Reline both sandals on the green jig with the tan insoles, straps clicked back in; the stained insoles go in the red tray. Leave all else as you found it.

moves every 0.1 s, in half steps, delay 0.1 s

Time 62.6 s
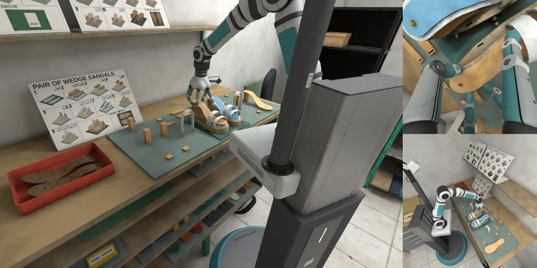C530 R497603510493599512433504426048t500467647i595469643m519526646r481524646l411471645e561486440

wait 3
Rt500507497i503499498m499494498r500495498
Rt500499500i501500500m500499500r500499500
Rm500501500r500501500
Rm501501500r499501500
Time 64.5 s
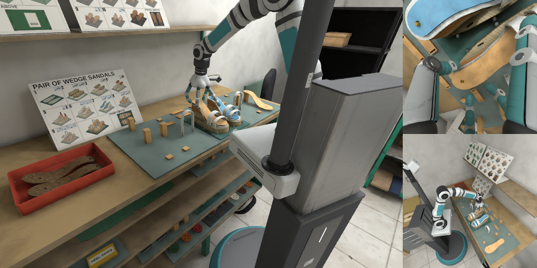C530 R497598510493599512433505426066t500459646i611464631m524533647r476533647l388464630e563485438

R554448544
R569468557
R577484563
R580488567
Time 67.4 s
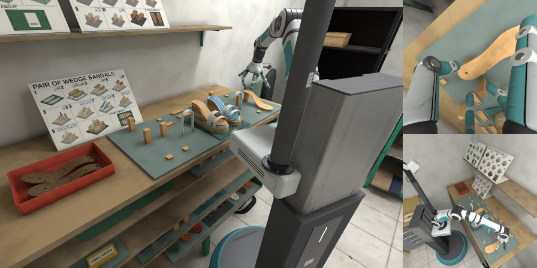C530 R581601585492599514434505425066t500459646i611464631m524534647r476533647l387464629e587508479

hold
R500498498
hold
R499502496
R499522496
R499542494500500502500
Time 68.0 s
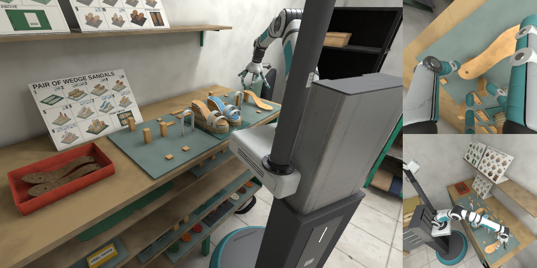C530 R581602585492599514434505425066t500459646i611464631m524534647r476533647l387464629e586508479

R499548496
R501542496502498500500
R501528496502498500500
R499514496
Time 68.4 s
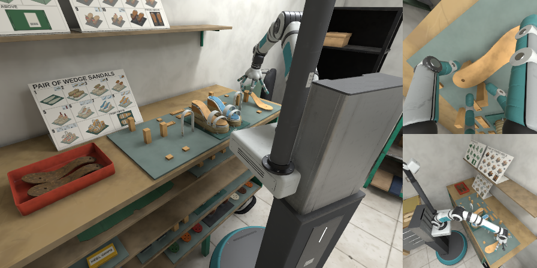C530 R580611584491599514435505424066t500459646i611464631m524534647r476533647l387464629e587510481

hold
R502500498
hold
hold
R500498498t500501500m499499500r501499500
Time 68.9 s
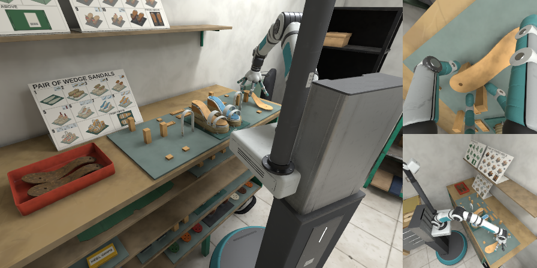C530 R580613584491599514435505424066t500459646i611464631m524533647r476533647l387464629e587511481

Rt500504500m497496500r503496500
hold
Rt500504500m497496500r503496500
Rt500504500m497496500r503496500
Rt500504500m497496500r503496500
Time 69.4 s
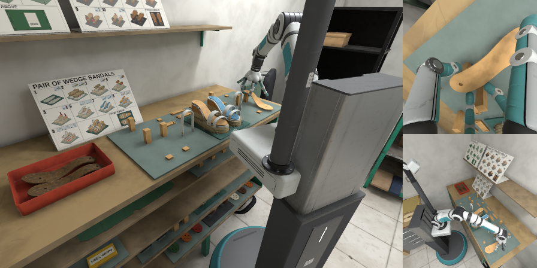C530 R580613584491599514435505424056t500464646i611464631m521529647r479528647l387464629e587511481

Rt500504500m497496500r503496500
Rt500499500m500499500r503496500
Rr503496500
Rr503496500
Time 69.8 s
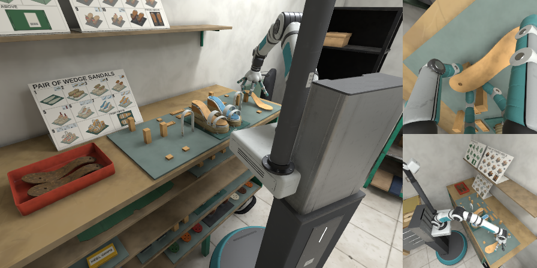C530 R580613584491599514435505424051t500464647i611464631m520528647r482524647l387464629e587511481

Rt500505499m497496499r501499499
Rt500510497i499500501m495493497r503496497l503501503
Rt500514495i496501504m493490496r505493496l506502505
Ri493502506r505492496
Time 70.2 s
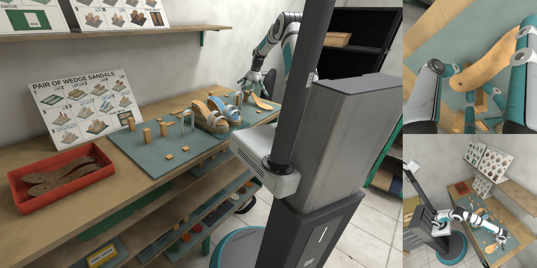C530 R580613584491599514435505424048t500466646i610464631m519526646r483524646l388464630e587511481

Ri493503506r504491496l506502505
Ri494502505l506502505
R500492498t500512496i495502504m496491497l506502505
R498470498l506502504
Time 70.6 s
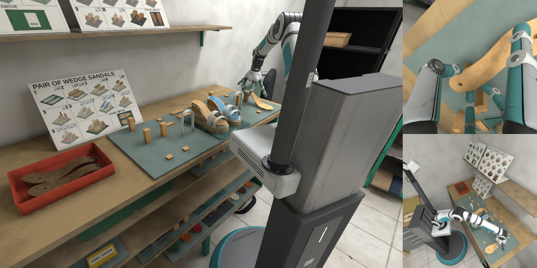C530 R580613584491599514435505424046t500466646i603467638m518526646r484524646l396466637e587511481

R494442499502500502500r503491497l506502504
R482418502505502505500
R470404502506502507500i499500501m497490496l505501503
R462400502508502507500
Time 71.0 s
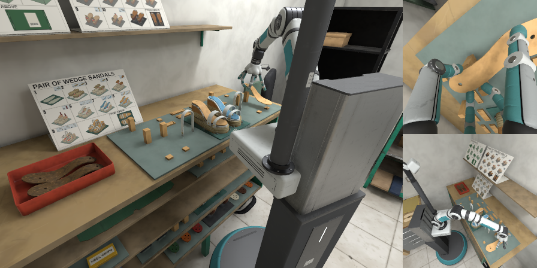C530 R576597585488598517434505425046t500466646i600467640m518526646r484523646l402469641e586505476

R455404499508502509500
R445410491508502509500r502491497l503501501
R437418483508502509500
R426432471508500509500l502501501
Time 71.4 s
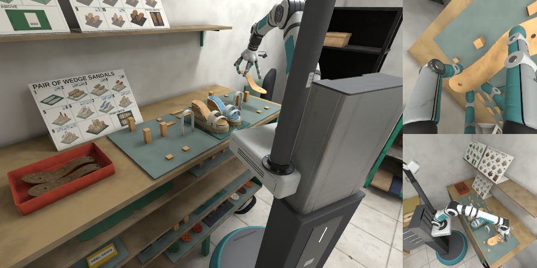C530 R566579584483596523432506426046t500466646i600467640m518525646r484523646l406469643e584500471

R420446460508500507500l504501502
R416464451506500507500
R412476445505500505500
R412482443505500505500
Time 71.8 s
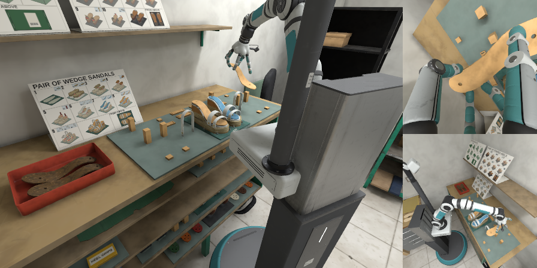C530 R548569575478594528432506427046t500466646i600467640m518525646r483523646l410470645e579492460

R414484443503500505500
R414488443503500505500
R414488441505500505500m498490496r501491497
R415492439505500505500
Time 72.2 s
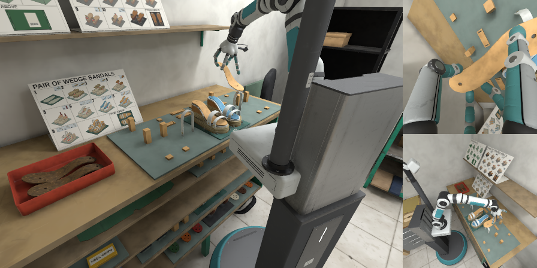C530 R529567563476592532431507427046t500466646i600467640m518525646r483523646l411471645e576487449

R421500437506498507500
R436524432506498509500
R454544430506500509500
R475546442506500507500
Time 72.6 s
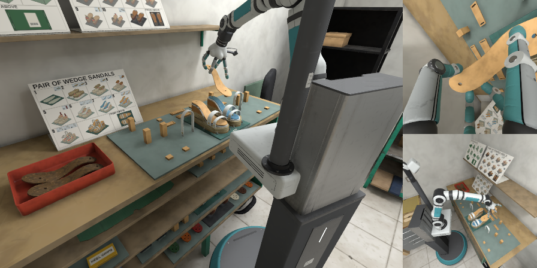C530 R512571546470588536431507428046t500465647i600467640m518525646r483523646l411471645e574483438

R491538459505500505500
R500522480503500503500
R501506494
R503500497
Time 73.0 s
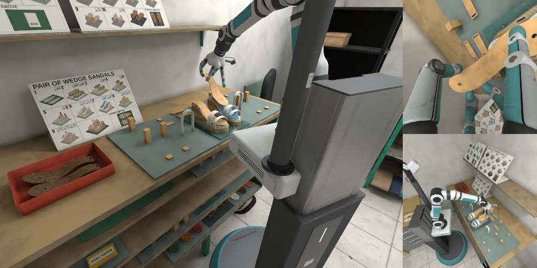C530 R510577541468587539431507428046t500465647i600467640m518525646r483523646l411471645e575482435

hold
R505500497t500513495m499490497r500491497
R515514486502500502500
R527530476504500501500
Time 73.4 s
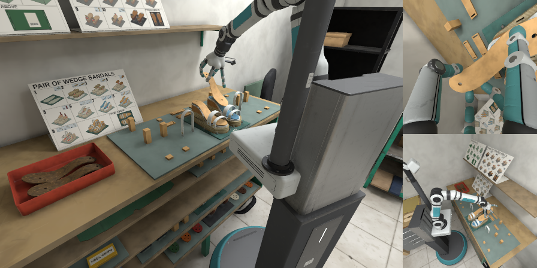C530 R510577541468586539431507428046t500465647i600467640m519525646r483523646l411471645e575482435

R529534473
R524528478498500498500
R514526487492500493500
R507528494487500488500
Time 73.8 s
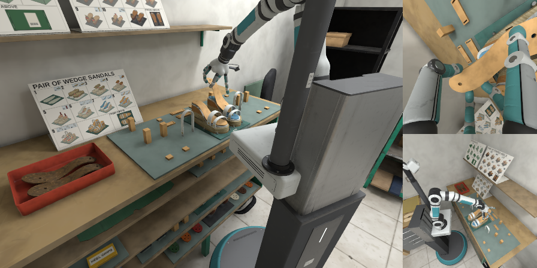C530 R516585536469587538431507428047t500465647i600467640m519525646r483523646l411471645e576481433

R505528495487500486500
R505528493487500486500
R506526489487500486500
R508526488487500486500
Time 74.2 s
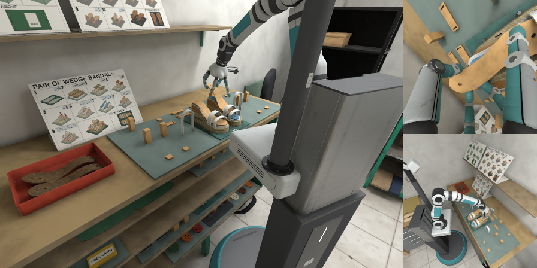C530 R517592534479593529432507427047t500465647i600467640m519525646r483523646l411471645e573483438

R510526490485500487500
R510528492485500487500
R509524492487500488500
R509520492490500490500
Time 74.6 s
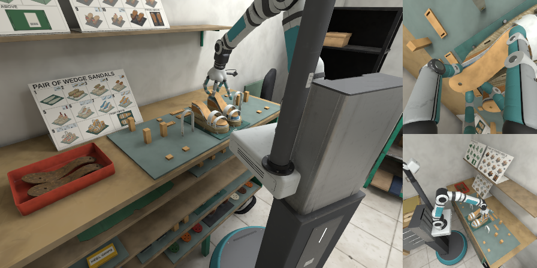C530 R518598532487597520433506426047t500465647i600467640m519525646r483523646l411471645e570485442

R507516494492500491500
R505514495493500495500
hold
hold
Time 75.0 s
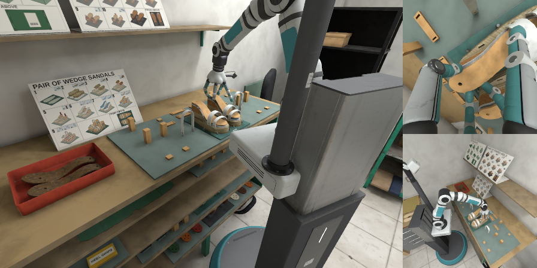C530 R519602531492599514433505426047t500465647i600467640m519525646r483523646l411471645e567487446

hold
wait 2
R504500499
hold
R504498499
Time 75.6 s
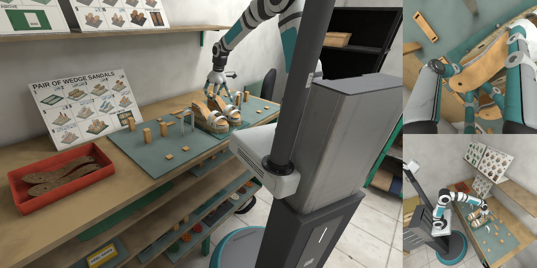C530 R519602531492599514433505426047t500465647i600467640m519525646r483523646l411471645e567487446

Rr499491498
hold
hold
R502500500500500498500
R500502500498500498500
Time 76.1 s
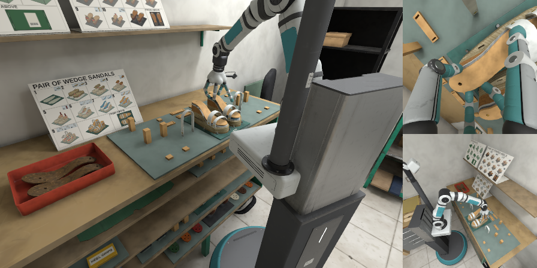C530 R519602531492599514433505426047t500465647i600467640m519525646r482523646l411471645e567487446

R500506500498500498500
R502506500
hold
hold
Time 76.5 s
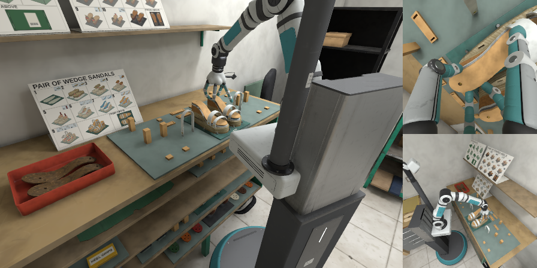C530 R519603531494599513433505426047t500465647i600467640m519525646r482523647l411471645e566488448

Rt500493500i503499498m502503499r498503499
Rt500489502i502500498l505502502
Rt500489502i493502504l507503503
Rt500489501i493502504m503503500r498503500l507503503
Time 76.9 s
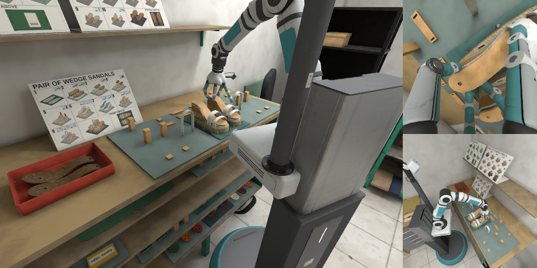C530 R519603531494599513433505426052t500460647i601467639m520526645r481524646l411471645e566488448

Rt500489501i493502504m503505501r497504501l507503503
Rt500489501i493502504m503505501r497505501l508502503
Rt500489500i493503504m503506501r498505501l508502502
Rt500488500i493503504r498505501l506502502
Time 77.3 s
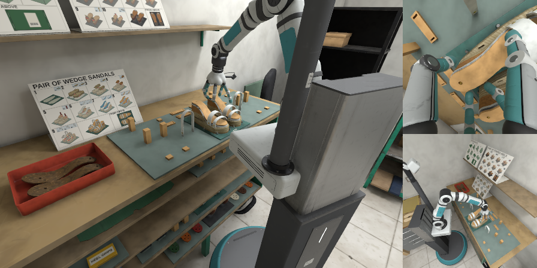C530 R519603531494599513433505426068t500446649i593470644m523530646r478528646l420474649e566488448

Rt500488499i493503503r498504500l505502501
Rt500488499i493502503r497504500l504502501
Rt500488498i494502502
Rt500489498i494502502l503501500
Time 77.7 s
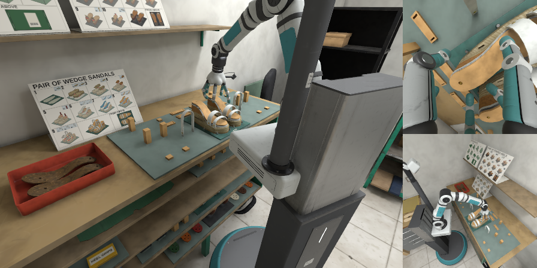C530 R519603531494599513433505426086t500430648i584473648m525534646r476533647l427477651e566488448

R502494498t500480494i494502502l504501500
R502472498t500480493i494502502l504501500
R504446499500502500500t500480492i494502501l505501500
R513440503498510502500t500486494l505501500
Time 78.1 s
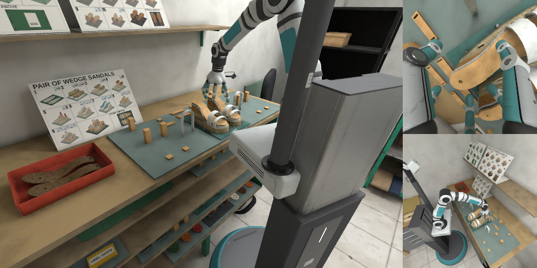C530 R519601531494599513433505426099t500412643i578475650m525534646r475534647l431478651e567487447

R520448506499522504500t500490496i497501500
R524470509497530507500t500493497i496501500l504501500
R527488511496532509500t500494497i495501500l504501499
R529498510496534509500t500494497i495501500l504501499
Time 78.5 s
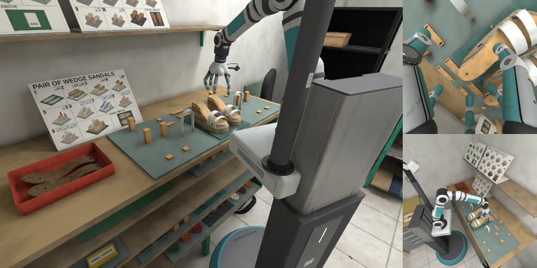C530 R522591532493599513423503436110t500397637i572477651m525534646r475534647l436479651e570485443

R531498510497534507500t500495498i495502500l504501499
R528498508497534507500t500495498i495502500l504502499
R529498510497534507500t500495497i495502500l504502499
R529498510497534507500t500494497i495501500l504502499
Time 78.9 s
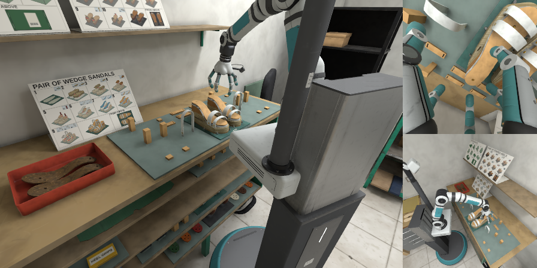C530 R528591535490599513409496458114t500390634i566479651m525534646r475534647l441481650e572485443

R530498508498534509500t500494496i496501499l504501499
R530498508498534509500t500495497i496501499l504501499
R529496510497534507500t500494495i496501499l504501499
R527496511495534507500t500494495i496502499l504501499
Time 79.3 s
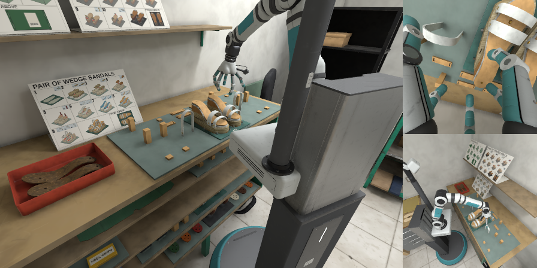C530 R533591537487598513402490483118t500384630i560480650m525534646r475534647l446482649e575484443

R529498510495534507500t500494495i495502499l504501498
R529498510497534507500t500495495
R528498508498534509500t500497497i496501499l502501499
R528498508498534509500t500500499i496501499
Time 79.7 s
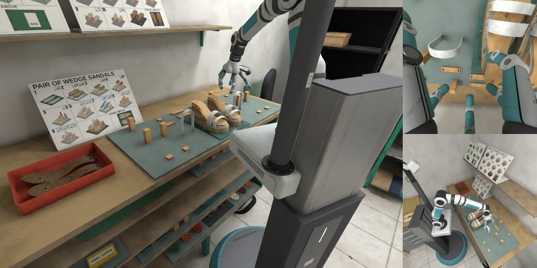C530 R540590540486598514402484513124t500375623i555482649m525534646r475534647l451484647e577484444

R529498510497534507500t500499500i496501499
R529498510497534507500i496501498
R528498508497534507500i496501498
R528498508495534507500t500500499
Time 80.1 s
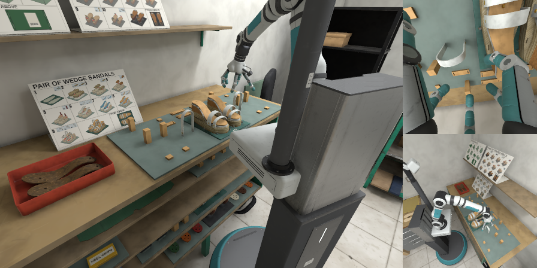C530 R545590543484597516409479535123t500376624i551483648m525534646r475534647l451484647e578484444

R528498508496534509500
R529498510498534509500t500499499
R526496509497534507500t500496496
R522498506497528505500
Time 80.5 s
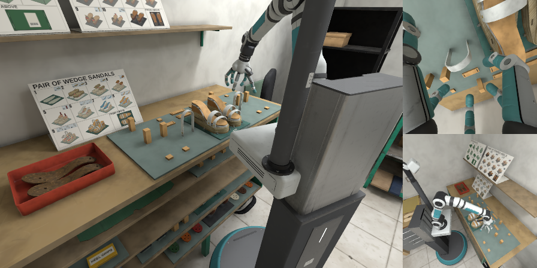C530 R550590545482597517422475558121t500379626i548484646m525534646r475534647l451484647e580484445

R517498504499518504500t500499499
R509498502500510502500t500498498
R504498499
hold
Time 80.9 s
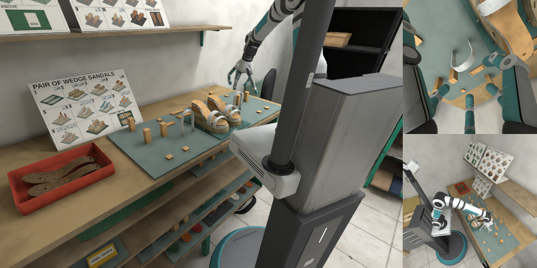C530 R554590547482597519433474570124t500375622i548484646m525534646r475534647l451484647e581484445

Rt500501501
R502502498t500501501
R502520498500498500500
R502542498
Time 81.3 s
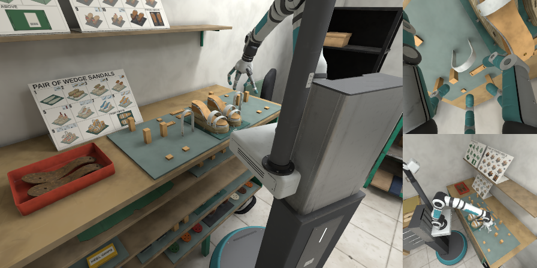C530 R554591546482597519433474570124t500375623i548484646m525534646r475534647l451484647e581484445

R502562500500498500500t500499499
R502570500
R503560497
R503542495500498500500t500500501
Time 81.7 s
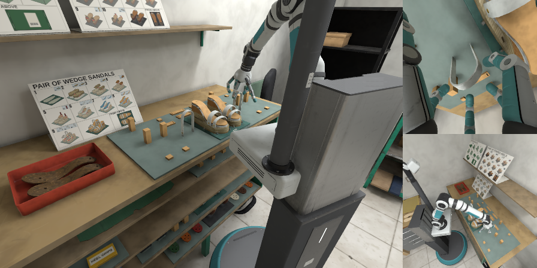C530 R554606546482597518432475569125t500374622i548484646m525534646r475534647l451484647e580488452

R503520497
Rt500501501
R502498498t500501501
Rt500500501
hold
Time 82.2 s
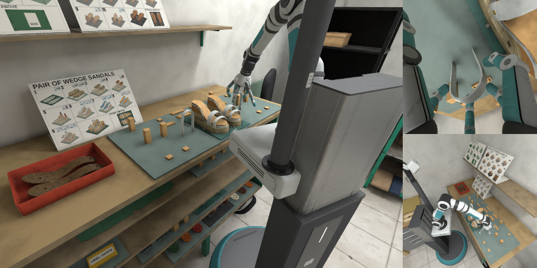C530 R554609546482597518432475568124t500376623i548484646m525534646r475534647l451484647e580488453

hold
Rt500501501i495502502m497496502r503496502l506502502
Rt500501500l505502502
Rt500500499i495502502m497496502l505502502
Rt500498499i495502502m496495501r504495501l505502502
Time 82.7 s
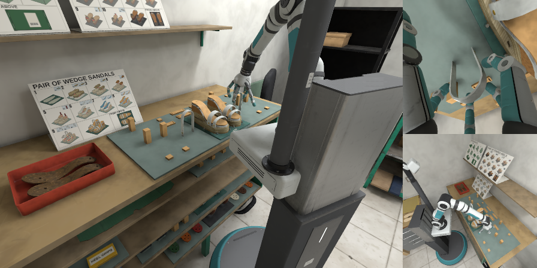C530 R554609546482597518432475568118t500378625i545485648m523532648r477532648l455486648e580488453

Rt500496496i495502502m496494500r505494500l505501502
Rt500496496i495502502m495493499r505493499l506501501
Rt500499499i494501501m495493499r506492499l507502501
Rt500503502i494501501m495493498r505492498l507502500
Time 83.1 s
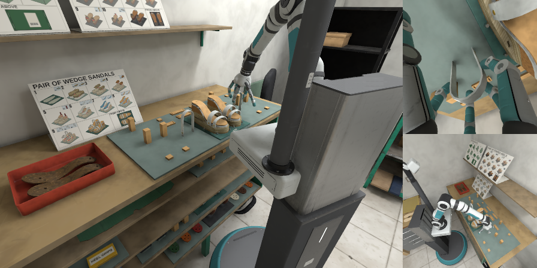C530 R554609546482597518432475568107t500376624i541487651m518524648r482524648l459487651e580488453

Ri492501500m495494498r505494498l508501500
Rl509501499
Rt500502501i492500499
hold
R502496500
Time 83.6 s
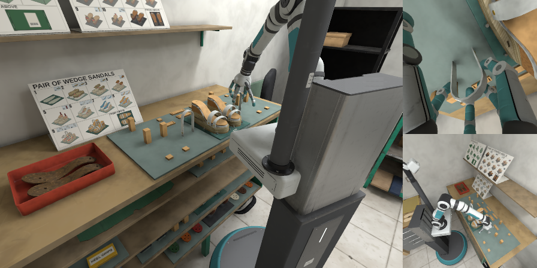C530 R554608546482597518432475568094t500381627i541488652m513519646r487519646l459488652e580488453

R502474500
R502448500
R502420498
R499406496
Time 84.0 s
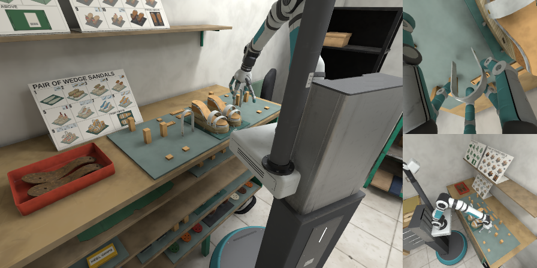C530 R554601546482597518432475568093t500381627i541487652m513519646r487519646l459488652e580487451

R490404490
R475410481500500502500
R454430465
R437454452502500502500
